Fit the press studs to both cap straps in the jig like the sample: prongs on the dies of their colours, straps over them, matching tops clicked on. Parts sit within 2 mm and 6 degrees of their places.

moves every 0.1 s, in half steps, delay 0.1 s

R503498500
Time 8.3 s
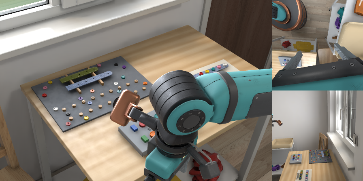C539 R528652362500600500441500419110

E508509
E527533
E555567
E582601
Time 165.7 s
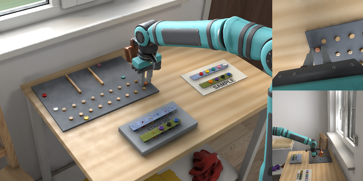C539 R525725538500600500420500440024

R501498498500500500475
hold
hold
hold
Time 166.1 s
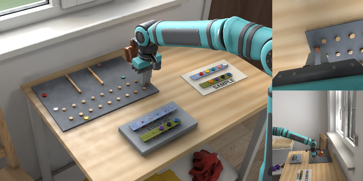C539 R525725538500600500420500440015

R501490498
R501480498
R501462496
R500442490
R502428471
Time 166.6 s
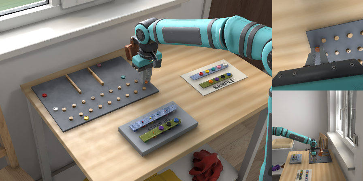C539 R525722538500600500420500440015

R505422439
R506430408
R510444380
R509466367
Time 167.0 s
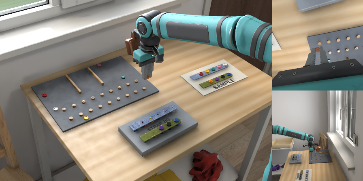C539 R526709525500600500420500440015

R511482361
R511492358
R512496357
R512498357
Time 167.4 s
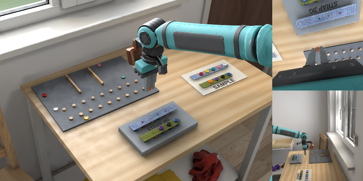C539 R527707502500600501420501440015

R512500357
R511504361
R510506366
R510512380
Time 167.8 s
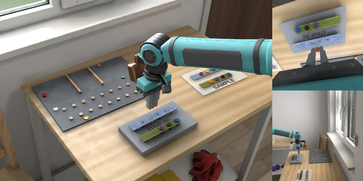C539 R529707482500600501420501440015

R509516397
R509520424
R506520452
R504518475
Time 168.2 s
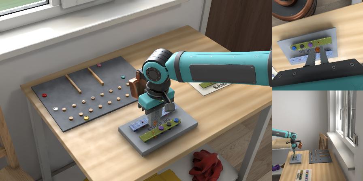C539 R530711465500600500420500440015

R501510488
hold
hold
hold
R500504500
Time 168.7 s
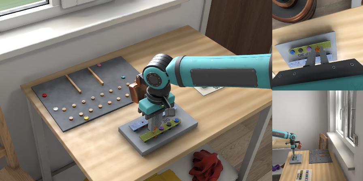C539 R530712463500600500420500440015

R499512502
R499520502
R500524500
R501520498
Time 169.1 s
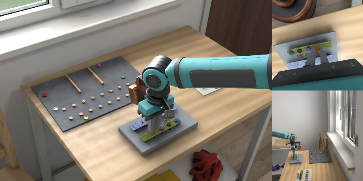C539 R530715464500600500420500440015

R503516500
R503514500
R503516500
R501518498
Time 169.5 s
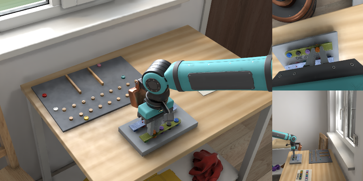C539 R530718464500600500420500440015

R501522498
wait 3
R501512498
R503504500
R503498500
R503492500
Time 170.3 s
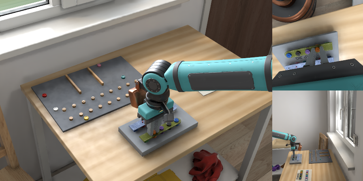C539 R530718464500600500420500440015

hold
hold
hold
R501496498
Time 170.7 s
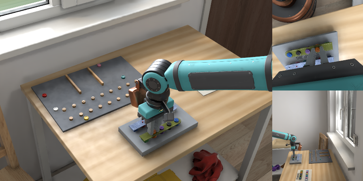C539 R530717464500600500420500440015

hold
hold
hold
R501502498
R501504498
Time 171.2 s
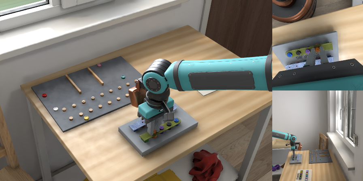C539 R530717464500600500420500440015

hold
R503502500500500500510
R503500500500500500507
hold
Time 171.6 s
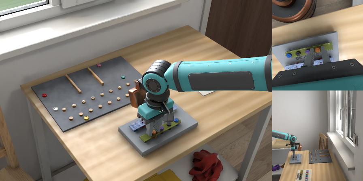C539 R530718463500600500420500440025

hold
R500496500
R500486500
R500474500
R490458503
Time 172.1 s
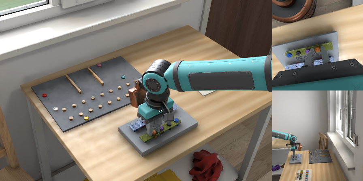C539 R530717464500600500420500440022

R476448509
R443450520
R416460529
R393474537500498500500
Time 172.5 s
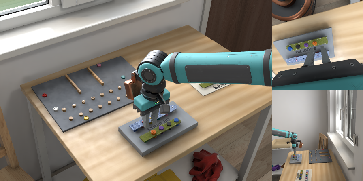C539 R523709466500600500420500440022

R382484542500498500503
R378492543
R376494544500498503500
R375496546500496503500
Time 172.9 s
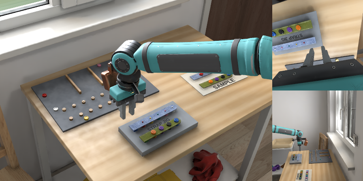C539 R502707474500600500420500440025

R375498546
R375498545
R374500544500498500500
R376498545
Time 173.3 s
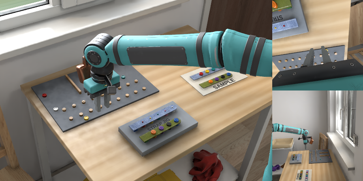C539 R481707481500600500421500438025

R376502545500496500500
R377506545
R378512543
R383522542500498503500
